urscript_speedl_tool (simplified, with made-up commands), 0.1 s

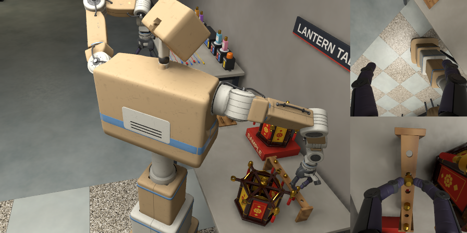R 618 1088 855, 0 100 0, -97 0 -24, 14, tips 0 -16 145, 0 15 146. L -131 686 1305, 0 100 0, 90 0 -44, 126, tips 0 75 146, 0 -74 147. Base. Camera 1231, 1 62 79, 100 -2 0

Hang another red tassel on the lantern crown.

right: speedl(in_tool([0.002, -0.001, -0.207, 0.00, 0.00, 0.00]), a=5)
right: rq_move(255)
right: set_thumb([0.000, 0.000, 0.000])
right: set_index([0.000, 0.000, 0.000])
left: speedl(in_tool([0.000, 0.000, 0.000, 0.00, 0.00, 0.00]), a=5)
left: rq_move(0)
left: set_thumb([0.000, 0.000, 0.000])
left: set_index([0.000, 0.000, 0.000])
set_base([0.000, 0.000, 0.00])
